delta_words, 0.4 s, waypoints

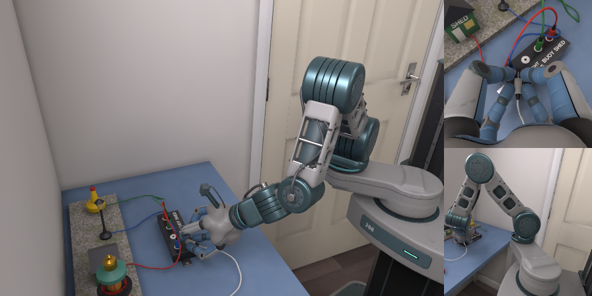R -71 638 684, -70 65 29, 69 54 48, 21, tips 0 -20 156, 18 0 156, 0 20 156, -20 0 157. Camera 699, 1 48 87, 100 -1 0

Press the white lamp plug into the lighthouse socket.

R down 8 away 1 tipaway 0 close 2t500500500i500500500m500499499r502500499
